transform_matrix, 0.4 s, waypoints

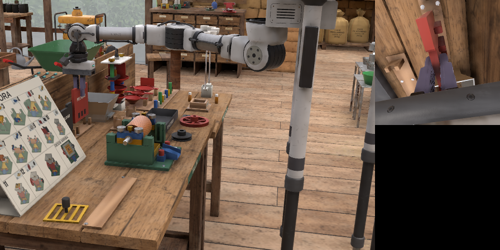R 916 -98 949, 0 0 -100, 100 0 0, 10. Base. Camera 191 1586 1399, 17 -94 -30, -98 -19 2
matrix: -0.005 1.000 0.003 0.916 1.000 0.005 0.001 -0.098 0.001 0.003 -1.000 0.949; gripper: 0.010
base: 0.000 0.000 0.000

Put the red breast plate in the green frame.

matrix: -0.005 1.000 0.006 0.890 1.000 0.005 0.001 -0.082 0.001 0.006 -1.000 1.098; gripper: 0.000
